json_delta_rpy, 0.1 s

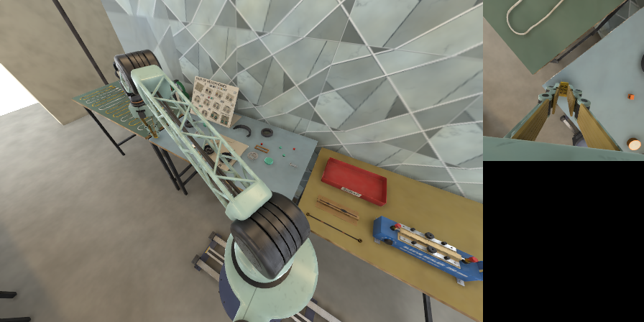R 1035 -324 42, 0 0 -100, -72 -70 0, 21. Base. Camera 20 143 792, 34 -57 -75, -86 -52 0

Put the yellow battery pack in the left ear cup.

{"arm": {"position": {"x": -18.3, "y": -3.8, "z": 4.4}, "rotation": {"roll": -0.1, "pitch": 0.0, "yaw": -5.9}, "grip": 0.10}}
